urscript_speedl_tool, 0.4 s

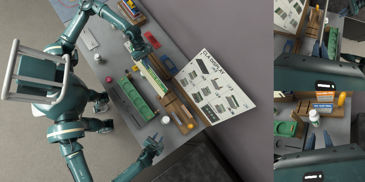R 131 1047 4, 45 69 58, 79 -1 -61, 28. L 59 844 394, 39 75 -54, -82 2 -57, 4. Base. Camera 2005, -1 96 28, 100 1 0

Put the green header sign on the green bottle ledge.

speedl(in_tool([0.000, 0.000, 0.000, 0.00, 0.00, 0.00]), a=5) # right
rq_move(191) # right
speedl(in_tool([0.100, 0.163, 0.064, 0.00, 0.00, -0.04]), a=5) # left
rq_move(255) # left
set_base([0.000, 0.000, 0.000])
